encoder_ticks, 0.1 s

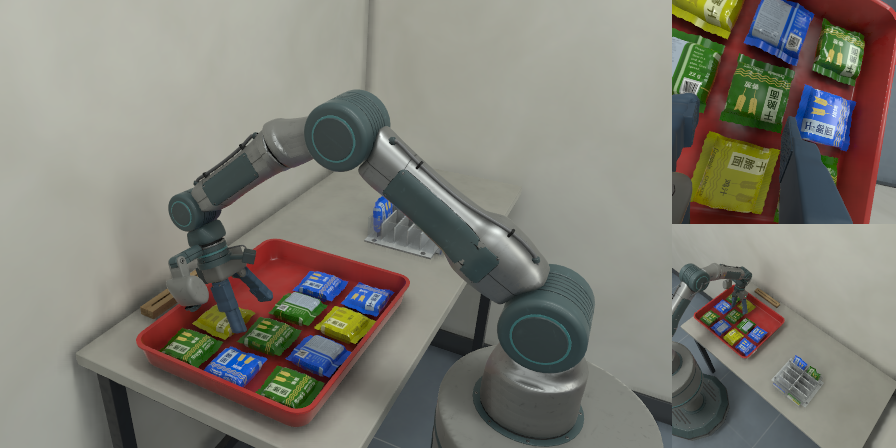R joints -6 49 80 5 75 -2, 577 79 56, -42 4 -91, -8 99 9, 90. Torso joints 129. Base. Camera -74 763 770, 47 -75 -46, -84 -54 2
1980,2611,2954,2107,2902,2022,90,129,0,0,2048

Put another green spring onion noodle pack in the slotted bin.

1974,2639,2962,2109,2890,2026,90,129,0,0,2048
